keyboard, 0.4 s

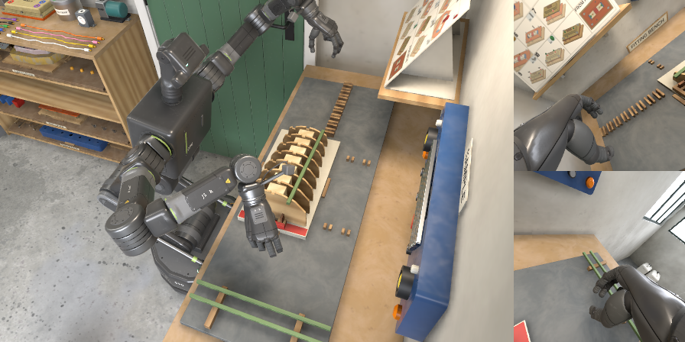R -26 924 534, 13 99 -2, 18 -4 -98, 22, tips 15 28 124, 24 65 125, 6 65 126, -10 40 66, -22 39 60. L 174 828 1244, 0 100 4, -93 -2 37, 62, tips 15 -8 124, 24 -85 126, 7 -85 126, -10 -40 66, -21 -39 59. Base. Camera 1071, -6 76 65, 100 8 0

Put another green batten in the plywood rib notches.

R> a32 f34 s84 i1 e17 l2
